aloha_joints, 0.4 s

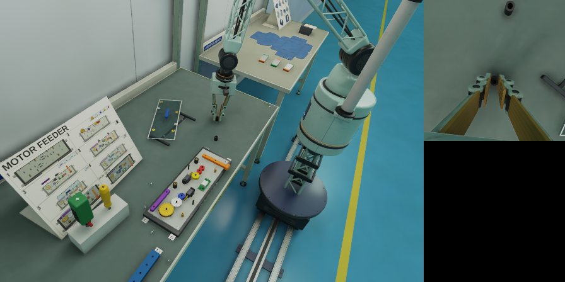R joints -32 50 125 -1 6 -87, 549 327 830, 0 0 -100, 86 50 0, 18. Torso joints 219. Base. Camera 113 1393 1705, 28 -68 -68, -86 -49 13
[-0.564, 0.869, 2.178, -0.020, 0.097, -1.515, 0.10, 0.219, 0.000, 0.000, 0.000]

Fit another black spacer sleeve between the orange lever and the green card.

[-0.567, 0.851, 2.184, -0.015, 0.109, -1.517, 0.08, 0.219, 0.000, 0.000, 0.000]
